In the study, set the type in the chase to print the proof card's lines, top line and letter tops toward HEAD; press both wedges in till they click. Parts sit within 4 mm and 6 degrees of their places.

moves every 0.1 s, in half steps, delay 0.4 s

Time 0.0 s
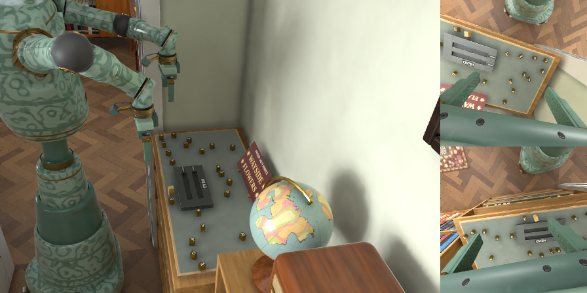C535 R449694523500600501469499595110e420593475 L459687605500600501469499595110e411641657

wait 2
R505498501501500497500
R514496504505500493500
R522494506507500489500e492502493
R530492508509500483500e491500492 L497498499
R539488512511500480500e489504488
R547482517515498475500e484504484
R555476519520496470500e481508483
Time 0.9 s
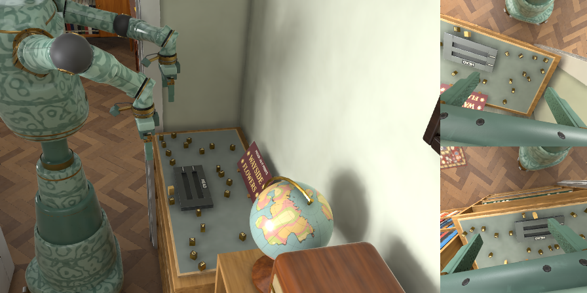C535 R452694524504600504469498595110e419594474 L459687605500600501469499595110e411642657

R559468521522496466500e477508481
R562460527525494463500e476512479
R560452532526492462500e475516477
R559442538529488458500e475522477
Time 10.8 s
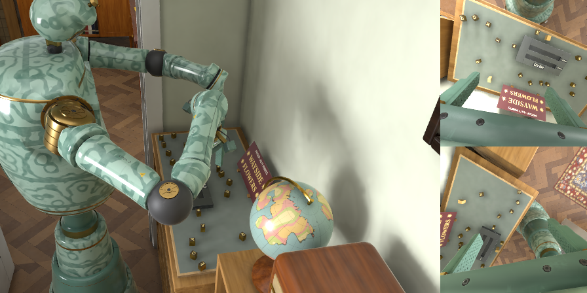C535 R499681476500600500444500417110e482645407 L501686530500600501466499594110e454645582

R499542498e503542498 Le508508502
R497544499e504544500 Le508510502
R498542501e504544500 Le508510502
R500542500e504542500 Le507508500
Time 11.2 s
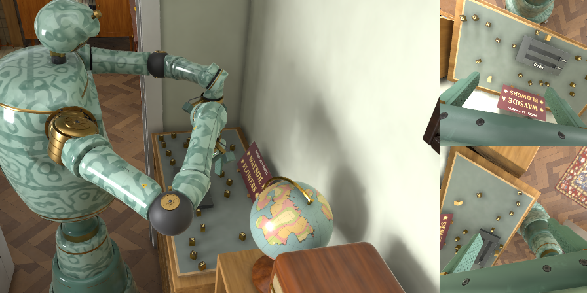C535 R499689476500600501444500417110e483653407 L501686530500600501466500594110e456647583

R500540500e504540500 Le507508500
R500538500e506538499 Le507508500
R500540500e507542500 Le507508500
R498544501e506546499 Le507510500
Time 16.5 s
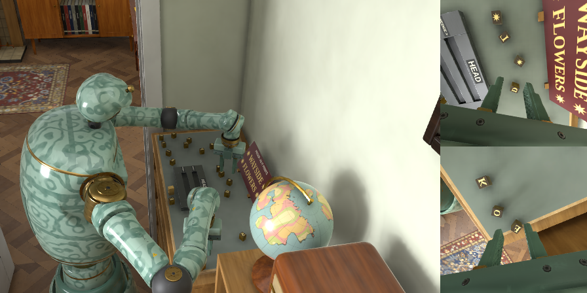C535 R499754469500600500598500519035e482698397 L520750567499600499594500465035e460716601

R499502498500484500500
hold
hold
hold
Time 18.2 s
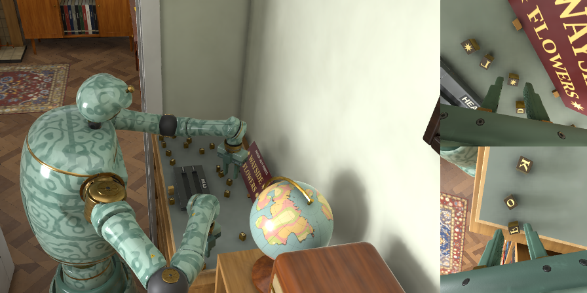C535 R499757467500600500573500568035e481698396 L523757572500600499584500446035e459720599

L498510501500500500473
L498504501
hold
hold
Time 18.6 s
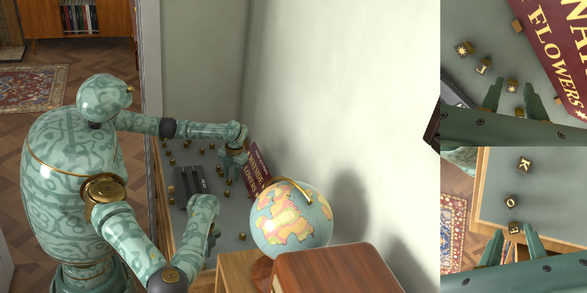C535 R499757467500600500573500568035e481698396 L524762572500600499584500446035e458722598

L500496500
L500478500
L497458499500498500500
L489450493500494500500
L477454484500488500500
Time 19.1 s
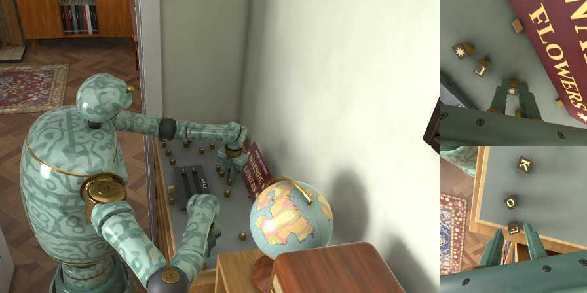C535 R499757467500600500573500568035e481698396 L524762572500600499584500446019e458723598

L456468468500476500500
L434480455500464500500
L417492444499454503500
L408498438498450504500e488484530
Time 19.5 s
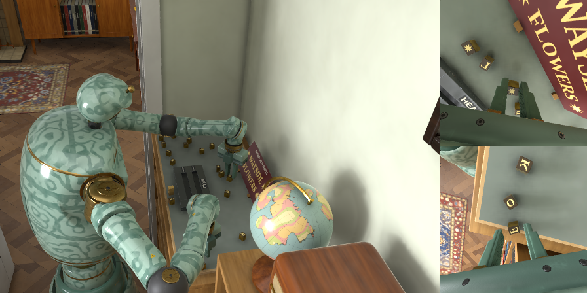C535 R499757467500600500573500568035e481698396 L522754571500600500586500449019e459718601

L405500435498448504500e491484521
L405500435499448503500e499478514
L410500441499450503500e504476507
L420502447499456503500
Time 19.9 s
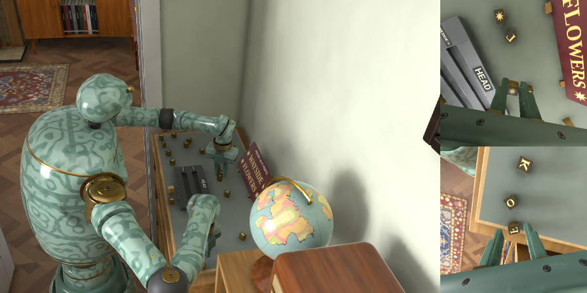C535 R499757467500600500573500568035e481698396 L508751561501600500597499474019e456714609

L445504460499470503500
L464506474498480501500
L483504487498490501500
hold
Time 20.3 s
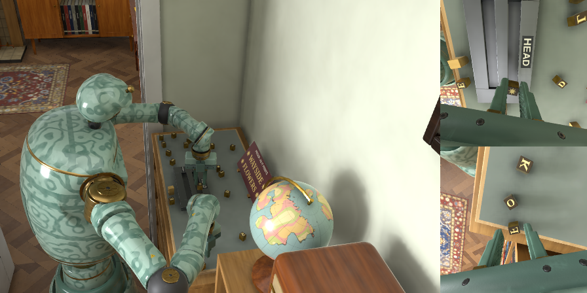C535 R499757467500600500573500568035e481698396 L490751549501600500600499510019e456710611

hold
hold
R501510497 L502502503
R503522494500502500500 L504506507
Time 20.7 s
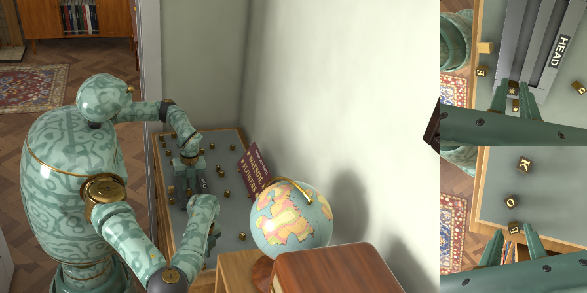C535 R499757467500600500573500568035e481698396 L484752544500600500597500522019e457709610

R503530494 L504514507
R502528496 L501520502
R499520498 L500522500
R500512500502500499472 L499518498
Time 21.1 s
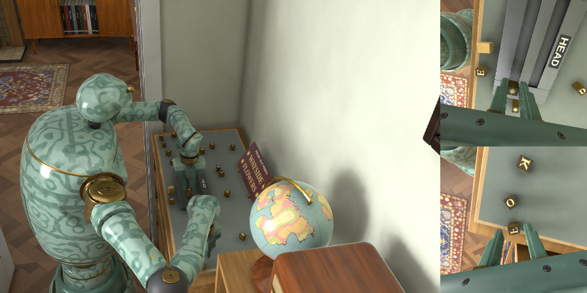C535 R499759466500600500574500568035e481699396 L484753545500600499598500522019e456710610

L499516498
L499514498
L501510497
L500506496
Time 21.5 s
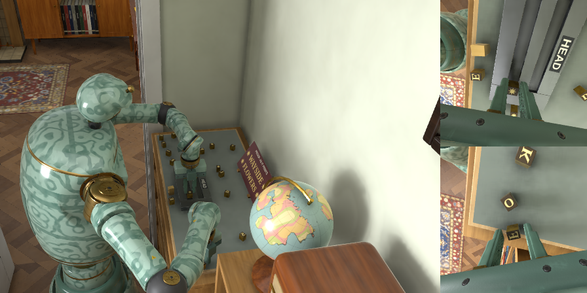C535 R499764466500600500574500567030e480700396 L484757545500600500598500522019e456713610

hold
hold
L499500498500500500510
hold
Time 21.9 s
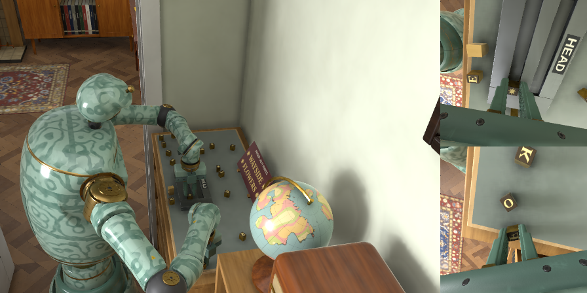C535 R499764466500600501574500567019e480700396 L485760544500600500598500522019e455715610

hold
hold
R498496501 L498496501
R497478499 L498482501e502494499
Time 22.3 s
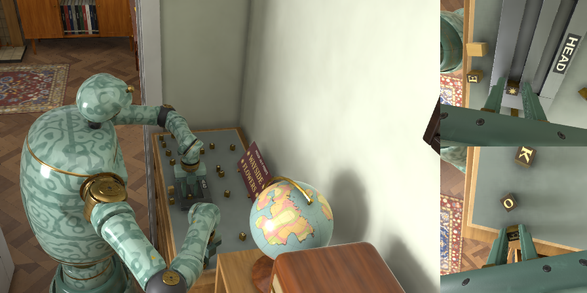C535 R499764466500600501574500567019e480700396 L485760544500600500598500522029e455715609

R498458501 L499466503
R496452514500504500500 L504466511500504500500
R493456532500506500500 L514476529500508500506
R490468562498510501500 L528488556500514500500
R484482588498516501500e576508576 L540494581500520500500
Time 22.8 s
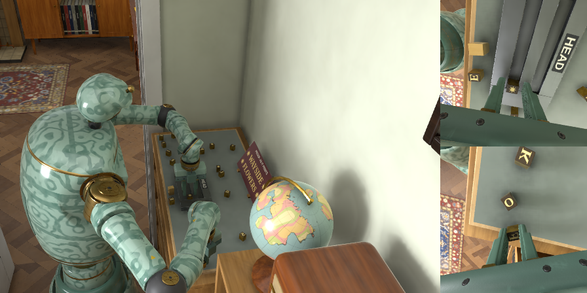C535 R499760466500600501574500567019e480699395 L485756544500600500598500522029e456713610

R479492612500520500500 L549500601500524500500
R476498622502522499500 L555500611500528500500
R474500626502522499500 L557500615499528498500e468522528
R475500628502522499500 L556500616499528498500e473522518
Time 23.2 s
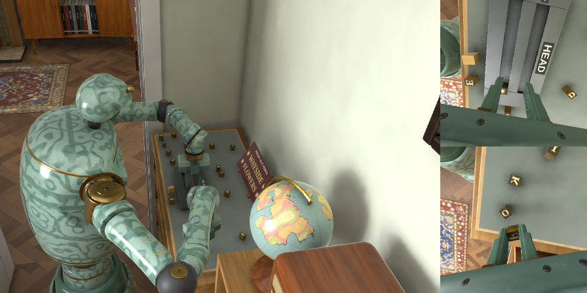C535 R497753478500600500579500561019e490699405 L490753555500600500599500513035e453712615

R476498630503522501500 L557500617502530499500e483518510
R474500626501522502500 L558500616503530498500
R475500628500524500500 L558500616501530497500
R477500627502524499500 L558498616501528497500
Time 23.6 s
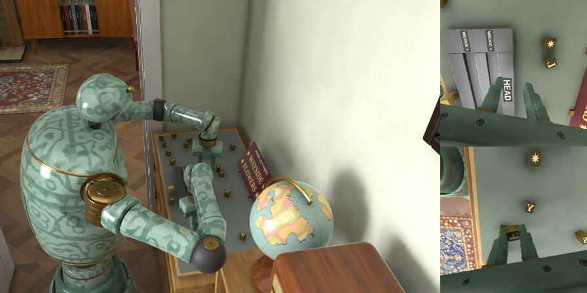C535 R492753504501600499588500548019e506703433 L502753579499600498600501492035e446716622

R478500617502520499500e488514615 L558498616502528496500
R480500602503518501500 L559498614502528496500
R487504573503514501500 L553502603502526499500
R492508546502508499500 L548506590502524499500
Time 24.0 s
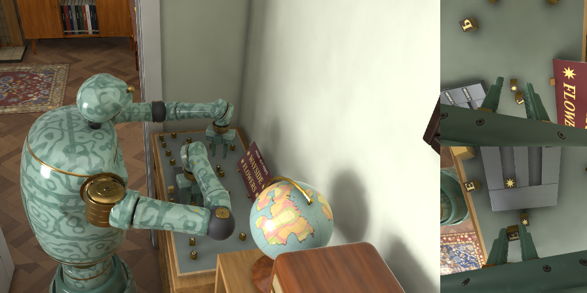C535 R487753531500600499595500532019e509705462 L514753604499600498596500471035e446717621

R498508520 L537508564503518498500
L523506540505510497500
L511502519
R500498500 L507500508502502496500
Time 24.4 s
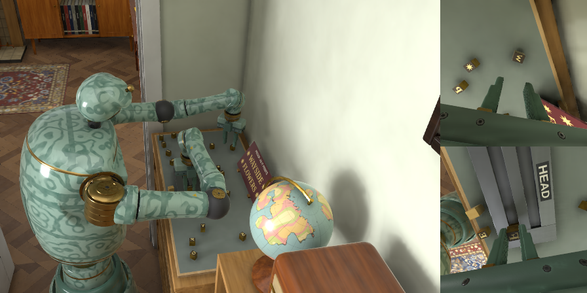C535 R483754547500600499597500522019e506707478 L524754626498600498588500453035e455709612

hold
hold
hold
hold
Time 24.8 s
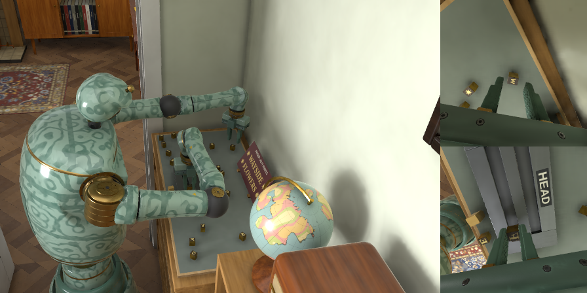C535 R483754548500600500597500522019e506708479 L527755632499600499586500449035e459702608

R499498498 L499498498
hold
hold
hold
R498510497
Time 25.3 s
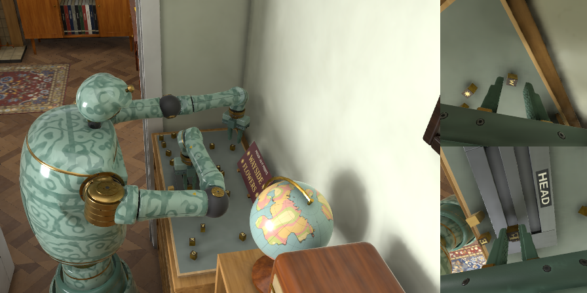C535 R483754548500600500597500522019e506708479 L527755632500600499586500449035e459703608

R500520496500498500500
R498522497
R498520497
R499518498
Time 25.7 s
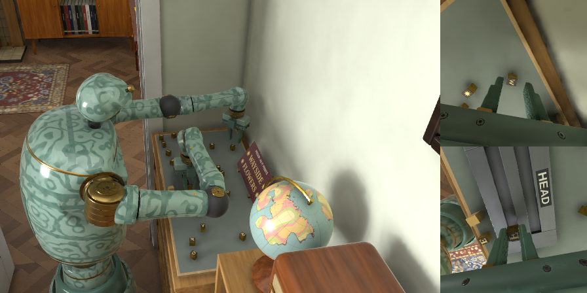C535 R483755548500600500597500522019e506708479 L527755632500600499586500449035e459703608

R499516498
R500512496
R501506495
hold
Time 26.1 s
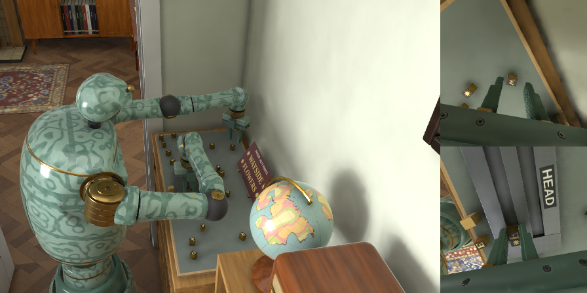C535 R483759547500600500597500523019e505711478 L527755632500600499586500449035e459703608

hold
hold
R499500498500500500510
hold
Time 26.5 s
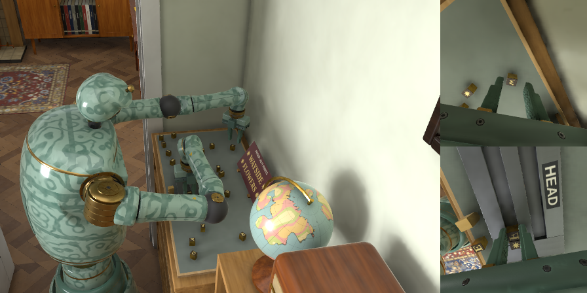C535 R483761547500600500597500523019e505712477 L527755632500600499586500449035e459703608

R499496498
R500480500
R500464500502498499500
R500464496500490500500
R503474489500478500500
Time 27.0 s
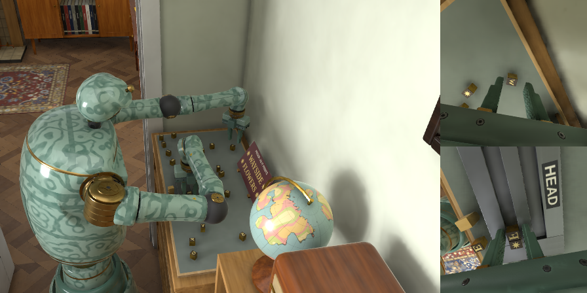C535 R483761546500600500597500523029e505712477 L527755632500600499586500449035e459703608

R507486480500458500500e508484482
R509494472500438500500e511484471
R512498465500422500500e511478463
R515500461500414500500e511474459
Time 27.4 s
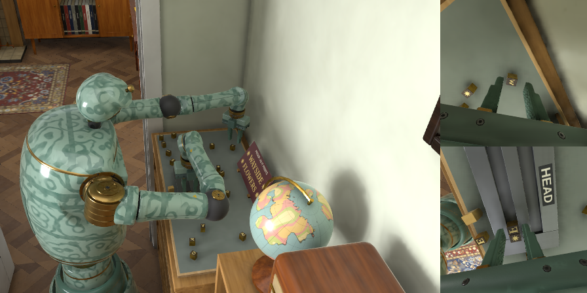C535 R484755546500600500596500528029e507707476 L527755632500600499586500449035e459703608

R515498459500412500500e510472457
R515500459500410500500
R515500459500408500500
R514502460500410500500
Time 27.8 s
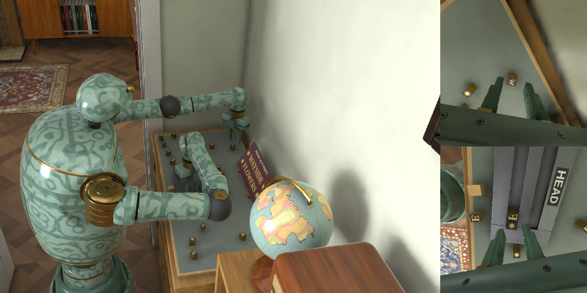C535 R486754540500600500572500569029e509703469 L527755632500600499586500449035e459703608

R513506462500418500500
R511510468500428500500
R509508476500448500500
R505504485500468500500
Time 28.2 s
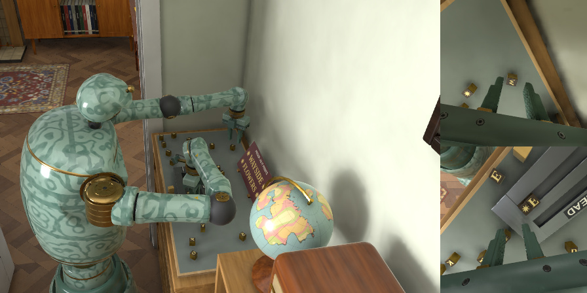C535 R490755531500600500515500599029e510696459 L527755632500600499586500449035e459703608

R500502493500484500500
hold
hold
R500498500
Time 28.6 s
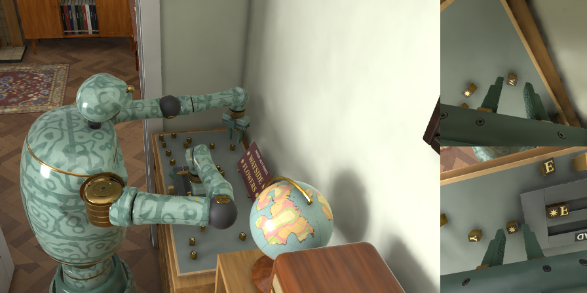C535 R492756525500600501469499595029e510694454 L527755632500600499586500449035e459703608

hold
R500502500500500500495
R501508502
R501514502
R501518502e499518503
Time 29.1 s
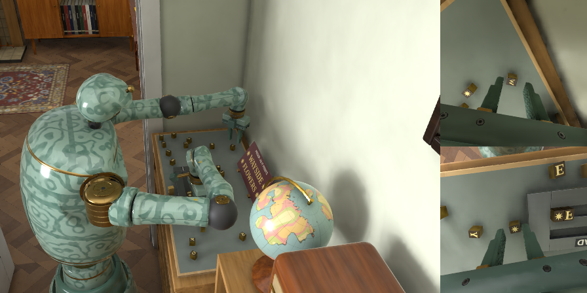C535 R492757525500600501465499594029e510693454 L527755632500600499586500449035e459703608

R501520502
R500522500
R500518500
R500514500
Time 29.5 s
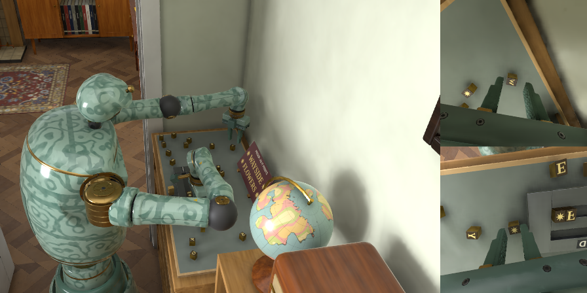C535 R493759525500600500465500594024e510696454 L527755632500600499586500449035e459703608

R499508498500500500484
hold
hold
hold
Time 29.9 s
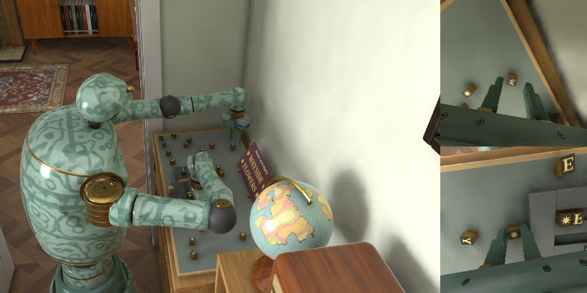C535 R493763525500600501465499594024e510698454 L527755632500600499586500449035e459703608

R500488500
R500468500
R499454503499506498500
R499450505500514500500
R499460514500532500500
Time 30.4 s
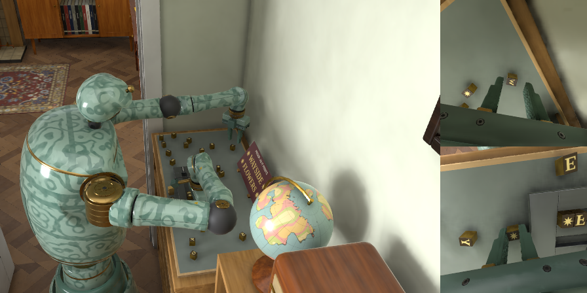C535 R493763525500600500465499594019e510698454 L527755632500600499586500449035e459703608

R501474522500554500500
R501488530498570501500
R502496536500582500500e499526533
R503498540500590500500
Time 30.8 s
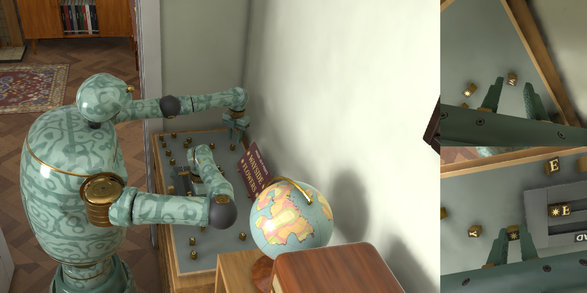C535 R493754526500600500476500597019e510693455 L527755632500600499586500449035e459703608

R502500538500592500500
R502500538500590500500
R502500538501590497500
R501502537499588498500
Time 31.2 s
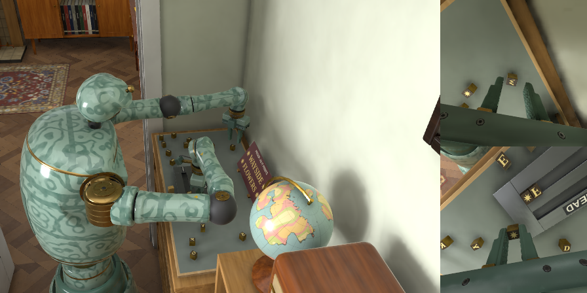C535 R494752534500600500533500594019e510697462 L527755632500600499586500449035e459703608

R501502534500580500500e491528533
R501504525502562499500
R500504516502542499500
R501502509500524500500
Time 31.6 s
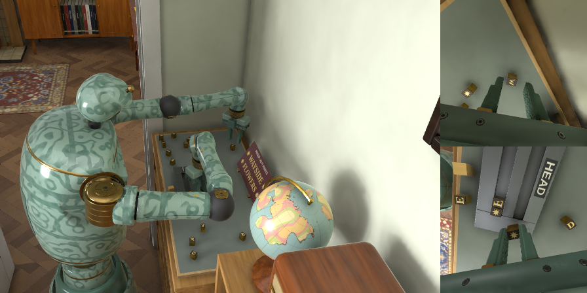C535 R494753542500600499584500554019e509701470 L527755632500600499586500449035e459703608

hold
hold
hold
R498508497 L498510501500498500500
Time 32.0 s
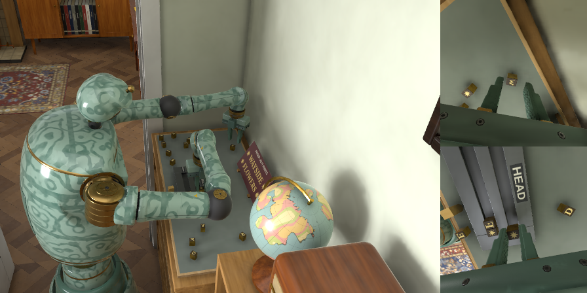C535 R494754546500600500597500523019e508705474 L527755632500600499586500449035e459703608

R498518492500498500500 L497522502
R499524494500496500500 L497528502
R498522497 L499526503500498500500
R499518498 L500520500
R500516496 L500512500500500500473
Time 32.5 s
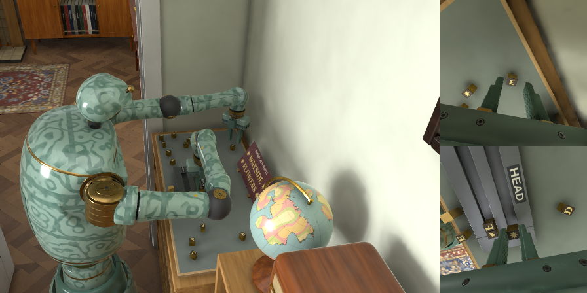C535 R494755546500600500597500522019e508706474 L527757632500600499586500449035e459704608

R500512496
R500506496
R500504496
hold
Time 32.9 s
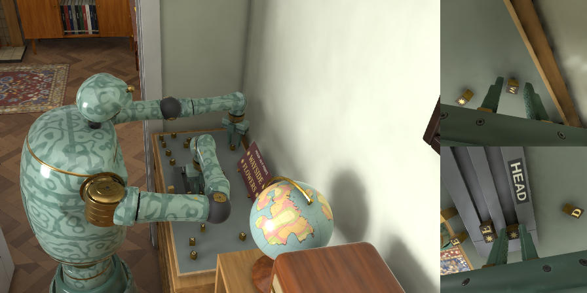C535 R494760545500600500597500524019e507709473 L527762632500600499587500450035e460704606

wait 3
R501502497
R501502497500500500510
hold
R501500497 L499498498
hold
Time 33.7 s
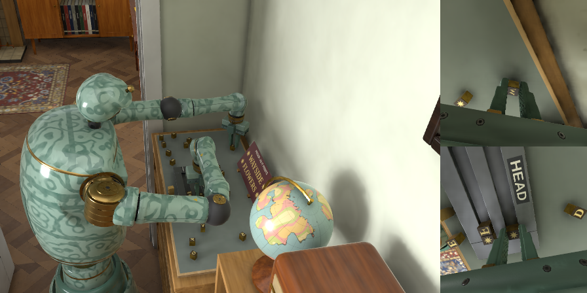C535 R494760545500600500597500524019e507709472 L527762632500600499587500450019e460704606

R498494501 L497496499
R498480501 L497478499
R499466498 L498458497
R498468485500504500500 L494448485500496500500
